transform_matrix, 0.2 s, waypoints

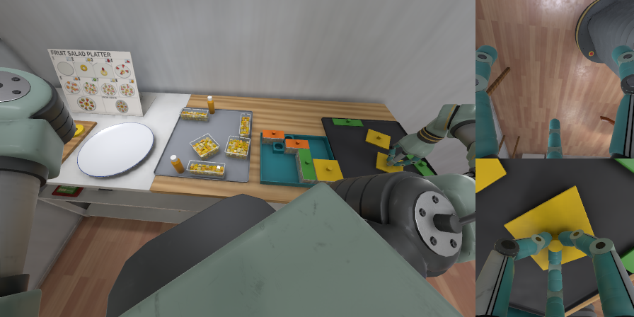R 69 -796 28, 0 0 -100, -86 50 0, 10, tips 0 -13 146, 12 7 146, -10 6 146. L 300 378 274, 0 0 -100, 0 -100 0, 142, tips 0 82 147, 71 -41 147, -71 -41 147. Base. Head -31 54. Camera 85 -41 584, 50 -30 -81, -52 -85 0
right matrix: -0.504 -0.864 -0.002 0.069 -0.864 0.504 0.000 -0.796 0.001 0.002 -1.000 0.028; gripper: 0.010; thumb: 0.000 -0.013 0.146; index: 0.012 0.007 0.146; middle: -0.010 0.006 0.146
left matrix: 1.000 0.000 -0.002 0.300 0.000 -1.000 0.001 0.378 -0.002 -0.001 -1.000 0.274; gripper: 0.142; thumb: 0.000 0.082 0.147; index: 0.071 -0.041 0.147; middle: -0.071 -0.041 0.147
base: 0.000 0.000 0.000
head: -0.546 0.948

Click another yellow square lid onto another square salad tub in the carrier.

right matrix: -0.504 -0.864 -0.002 0.071 -0.864 0.504 -0.001 -0.793 0.002 0.002 -1.000 0.046; gripper: 0.009; thumb: 0.000 0.007 0.134; index: -0.012 -0.006 0.128; middle: 0.014 -0.008 0.127
left matrix: 1.000 0.000 -0.003 0.299 0.000 -1.000 -0.001 0.378 -0.003 0.001 -1.000 0.274
